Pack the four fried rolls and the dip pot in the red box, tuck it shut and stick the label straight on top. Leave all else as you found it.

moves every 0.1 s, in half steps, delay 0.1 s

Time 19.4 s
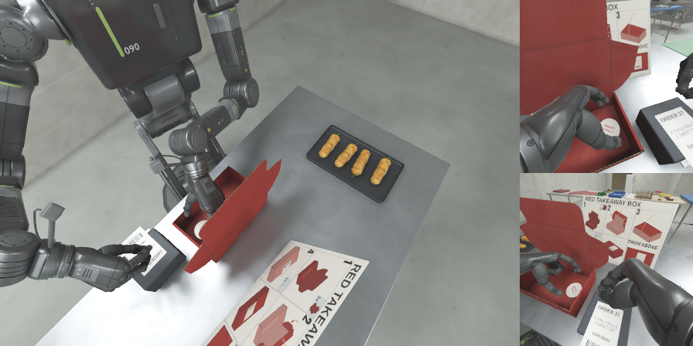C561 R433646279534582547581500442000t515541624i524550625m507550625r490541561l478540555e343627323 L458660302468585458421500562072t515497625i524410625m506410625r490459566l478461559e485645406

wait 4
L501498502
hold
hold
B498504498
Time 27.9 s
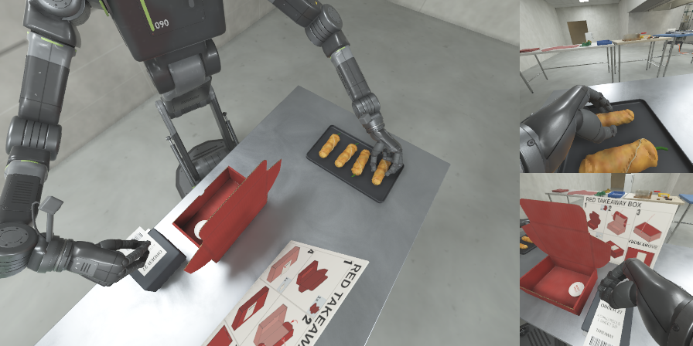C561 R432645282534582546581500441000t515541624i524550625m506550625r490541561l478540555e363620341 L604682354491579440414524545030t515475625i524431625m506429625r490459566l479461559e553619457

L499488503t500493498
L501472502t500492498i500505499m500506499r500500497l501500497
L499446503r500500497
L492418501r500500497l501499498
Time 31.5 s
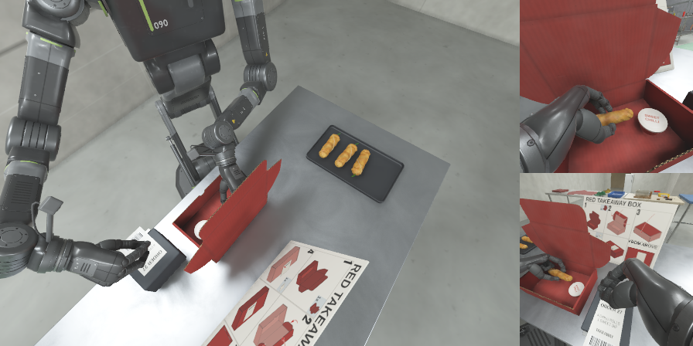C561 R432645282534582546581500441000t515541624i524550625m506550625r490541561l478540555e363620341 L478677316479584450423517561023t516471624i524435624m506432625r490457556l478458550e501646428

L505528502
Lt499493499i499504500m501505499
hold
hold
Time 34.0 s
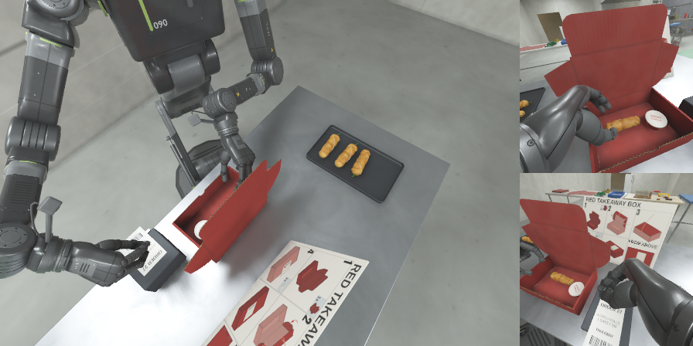C561 R432645282534582546581500441000t515541624i524550625m506550625r490541561l478540555e363620341 L484658335478584450422515561038t515480625i523427625m506426626r490459564l478461558e510648441

L596502584504498505500r500500502
L601502575504498505500
L608502566502500506500
L613504557503498507500e579454580
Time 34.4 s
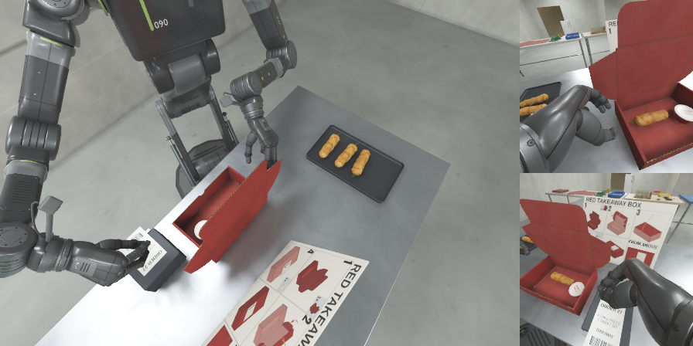C561 R432645282534582546581500441000t515541624i524550625m506550625r490541561l478540555e363620341 L502659350475584452421511560039t515480625i523426625m506426626r490459566l479461559e524644459

L615504547503498507500e579446569
L619504541502498506500e576440562
L621506536502498506500e567438557
L622506532504498505500
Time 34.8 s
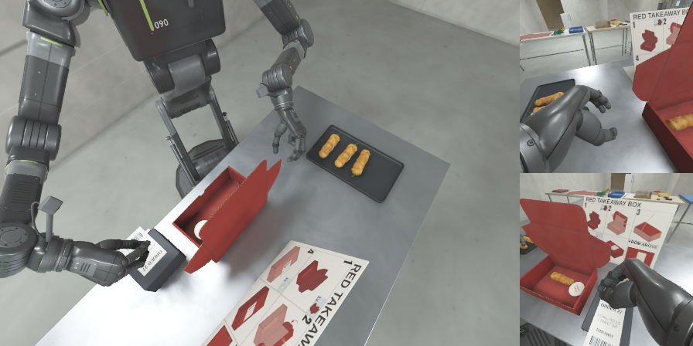C561 R432645282534582546581500441000t515541624i524550625m506550625r490541561l478540555e363620341 L527660359472584453420506559039t515480625i523426625m506426626r490459566l479461559e538633472

L623508525505498507500
L624510522503498507500
L622510518503496507500
L622512516503496507500
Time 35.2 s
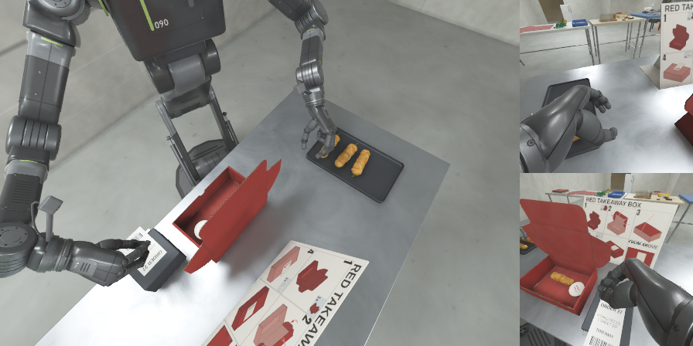C561 R432645282534582546581500441000t515541624i524550625m506550625r490541561l478540555e363620341 L550663363469584455418501558039t515480625i523426625m506426626r490459566l479461559e547622478

L621514515505498507500
L622518516505498507500e534450494
L622520516503498507500
L622522516503496507500
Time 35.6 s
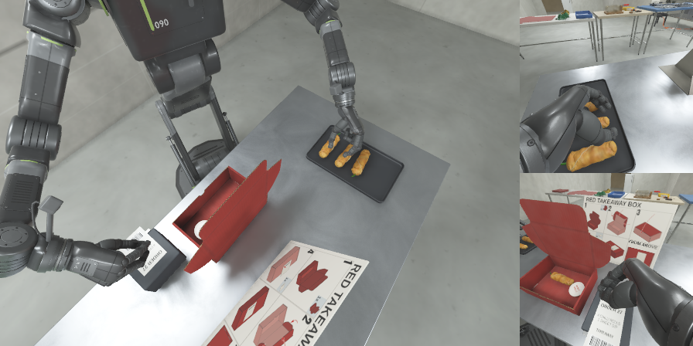C561 R432645282534582546581500441000t515541624i524550625m506550625r490541561l478540555e363620341 L570666365465583457418496557039t515480625i523426625m506426626r490459566l479461559e554612477

L616524514503496507500
L606522514505496507500
L581518512502498506500
L556512509502498504500
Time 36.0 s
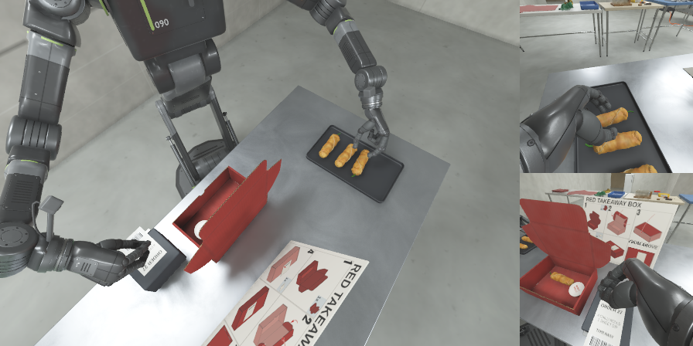C561 R432645282534582546581500441000t515541624i524550625m506550625r490541561l478540555e363620341 L591671368462582458417490555039t515480625i523426625m506426626r490459566l479461559e556610471

L526504504
hold
L499498503
hold
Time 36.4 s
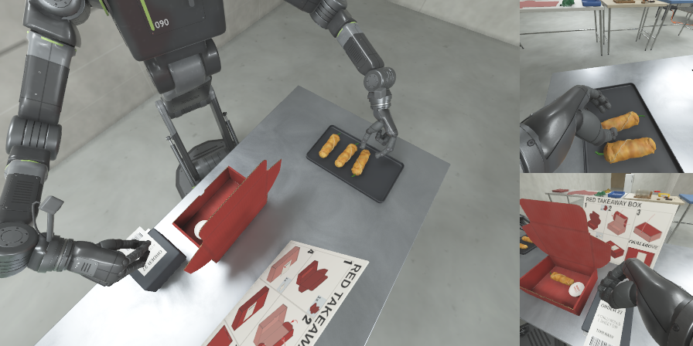C561 R432645282534582546581500441000t515541624i524550625m506550625r490541561l478540555e363620341 L594671368462582458417490555039t515480625i523426625m506426626r490459566l479461559e556611470

hold
L500498500500502500500t500502499i500498500m500498499
hold
Lt500502500m500498500
hold
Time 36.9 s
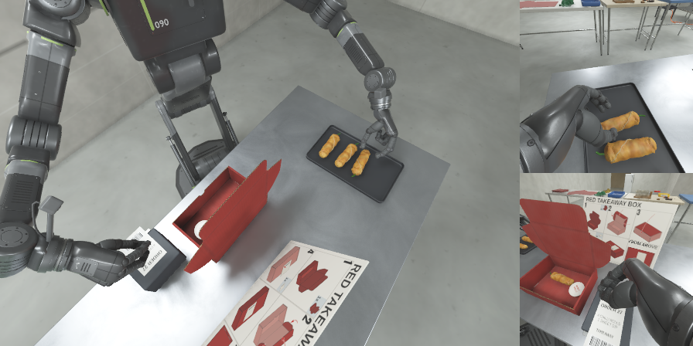C561 R432645282534582546581500441000t515541624i524550625m506550625r490541561l478540555e363620341 L595672368461582458418489556043t514482624i523424625m506424625r490459566l479461559e556611469

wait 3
L496496502
hold
hold
L498498501
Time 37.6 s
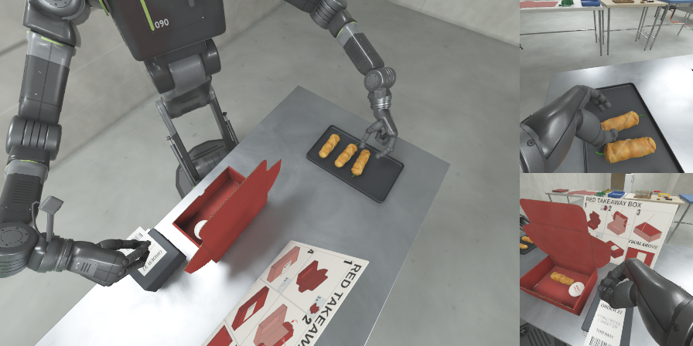C561 R432645282534582546581500441000t515541624i524550625m506550625r490541561l478540555e363620341 L594671368461582458417489556043t514482624i523424625m506424625r490459566l479461559e556611470

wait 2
L494508496
L489520489
L480536482
L478542479
L479540481
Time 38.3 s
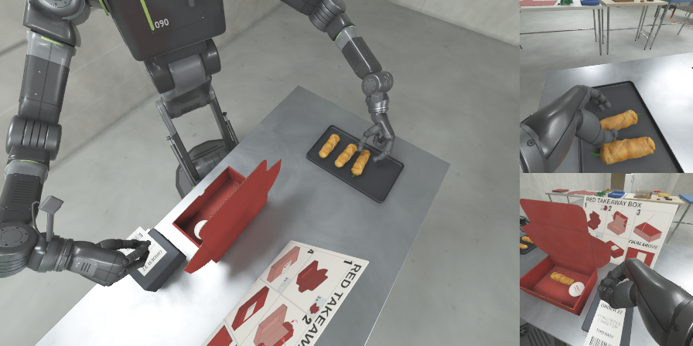C561 R432645282534582546581500441000t515541624i524550625m506550625r490541561l478540555e363620341 L592676366461582458418489556043t514482624i523424625m506424625r490459566l479461559e555615466

L483530485
L489516494
hold
hold
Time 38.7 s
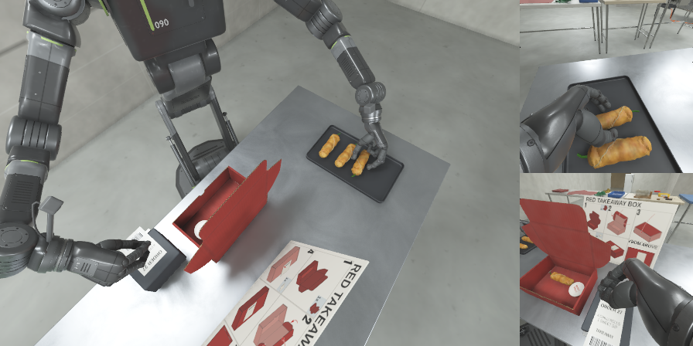C561 R432645282534582546581500441000t515541624i524550625m506550625r490541561l478540555e363620341 L590681363462582458417490555043t514482624i523424625m506424625r490459566l479461559e553617464

hold
hold
Lt501494500i500505500m500505500
Lt501488500i500511500m500511500
Lt500488500i500511500m500512500
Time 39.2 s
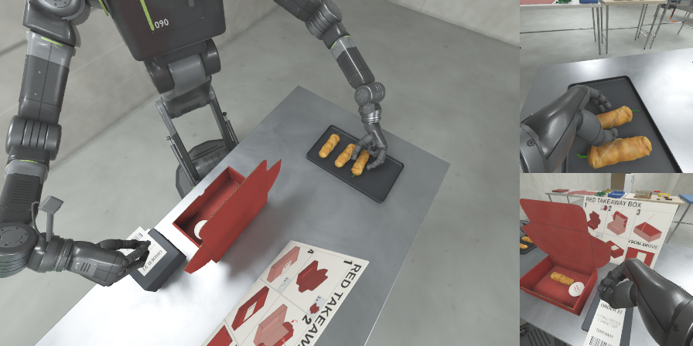C561 R432645282534582546581500441000t515541624i524550625m506550625r490541561l478540555e363620341 L590681363462582458417490556033t515477625i523429625m506429625r490459566l479461559e553617464

L498500501t500499500i501500500m500501500
Lt500495498i500500499m500500499r500500499l500500499
Lt501490497i499502499m500502498r500500497l500500497
L499490503
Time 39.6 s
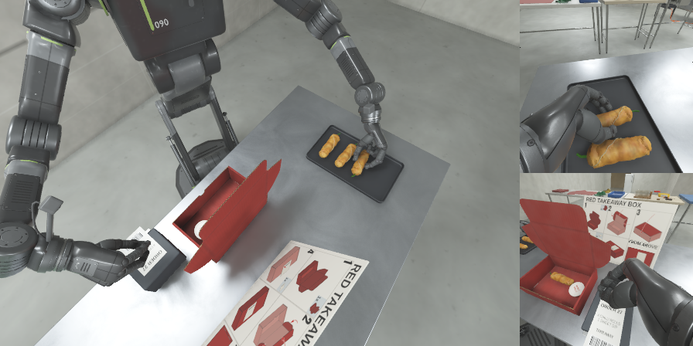C561 R432645282534582546581500441000t515541624i524550625m506550625r490541561l478540555e363620341 L589682363461582458417490556028t515474624i524431625m507431625r490459565l479461558e553617464

L499474503t500494499r500500497l501500497
L498448501t500495499r500500497l501499498
L496420502t500496499l501499498
L474412504502500499500t500495499i500503499r500500497l500500498
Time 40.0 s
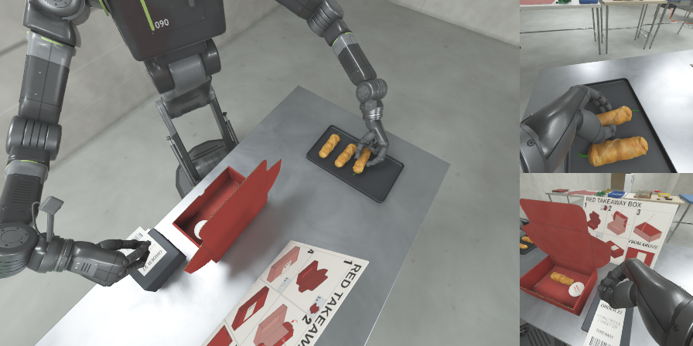C561 R433645282534582546581500441000t515541624i524550625m506550625r490541561l478540555e363620341 L589671363462582458417490555026t515473624i523431625m507432624r490459561l479460555e555614467

L436428507
L401452511503502501500t500494499i500504500m499504500r500499497l500500498
L384470512503502501500t501493498i500504499m499504499l500499498
L380476509503504503500t501492498e498494527
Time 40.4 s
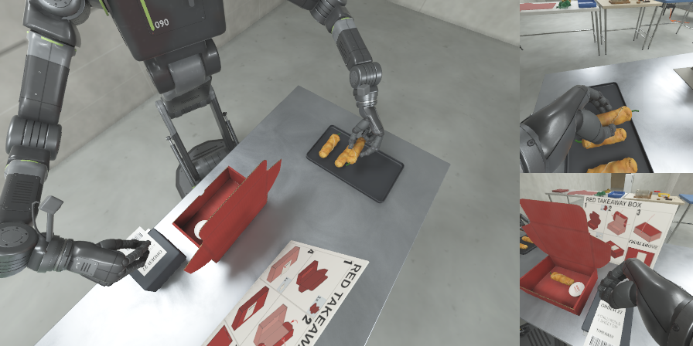C561 R432645282534582546581500441000t515541624i524550625m506550625r490541561l478540555e363620341 L574663365462583460418489556025t515473624i523432625m506432625r490459558l479460553e556610475

L377480506505504502500t501491498i500505499m500504499r499499498l500499499
L382480504l500499499
L379480501504502500500r500499499
L379478496504502500500m500504499r500499499
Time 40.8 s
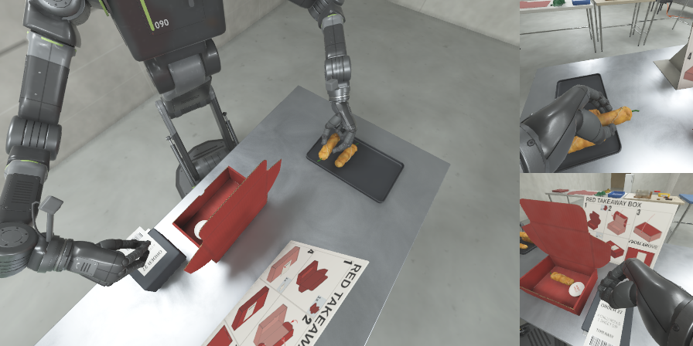C561 R432645282534582546581500441000t515541624i524550625m506550625r490541561l478540555e363620341 L548659365461584463419487556024t515472624i524433625m506433625r490458556l478458551e555612477

L379478490505504502500
L381480485505504502500
L381480480505504502500
L382482476e472550432
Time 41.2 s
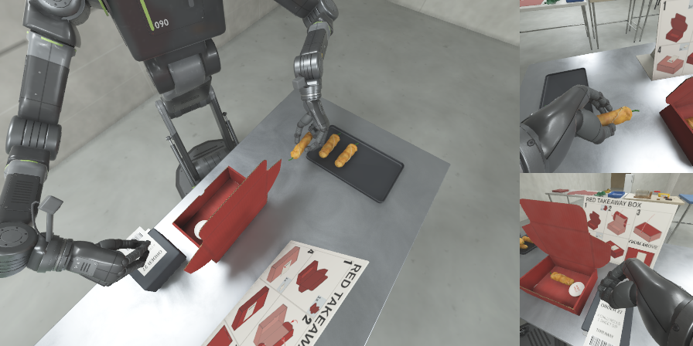C561 R432645282534582546581500441000t515541624i524550625m506550625r490541561l478540555e363620341 L525656362459585467420484558024t515472624i524433625m506433625r490457556l478458551e550620469

L384482471504504500500t500493499
L386484465504504500500t501492499m500504499
L388486460507504501500t501493499
L389490453507504501500t501495499i499503499m500503499
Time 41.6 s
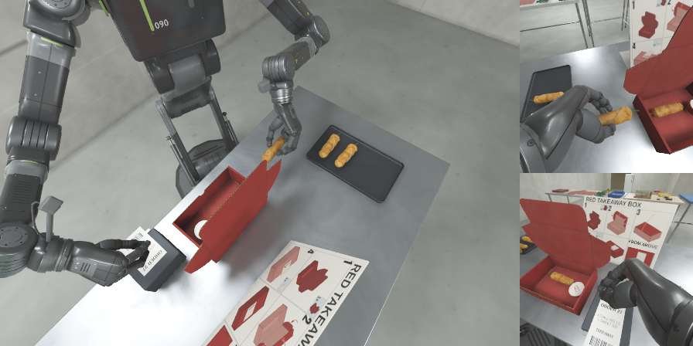C561 R432645282534582546581500441000t515541624i524550625m506550625r490541561l478540555e363620341 L504653355458586470421482558023t515472624i524433625m506433625r490457556l478458551e543630453

L393494445507504501500r500500501e437530392
L396498437505504502500l500500501e436520392
L402500432504502500500
L409504427506502500500
